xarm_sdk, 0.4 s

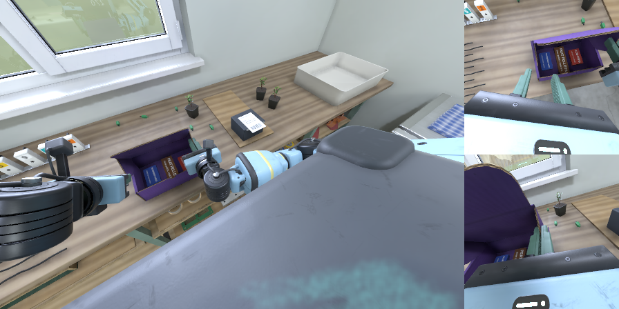R 532 -112 145, 99 -4 -14, -5 -100 -2, 2. L 457 112 212, 66 -12 -74, -37 -91 -18, 40. Base. Head -32 53. Camera 148 -39 560, 51 -32 -80, -53 -85 0
right.set_servo_cartesian([532.0, -111.9, 145.1, -171.1, -81.6, -11.6])
right.set_gripper_position(15)
left.set_servo_cartesian([457.2, 112.5, 212.0, -166.7, -40.4, -30.5])
left.set_gripper_position(309)
base.move(0.0, 0.0, 0.0)
head.move(-31.8, 53.2)

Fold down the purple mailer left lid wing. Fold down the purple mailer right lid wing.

right.set_servo_cartesian([531.8, -111.6, 144.6, -169.7, -81.9, -13.0])
right.set_gripper_position(0)
left.set_servo_cartesian([443.8, 97.0, 242.3, -160.6, -24.9, -57.8])
base.move(0.2, -0.1, 0.0)
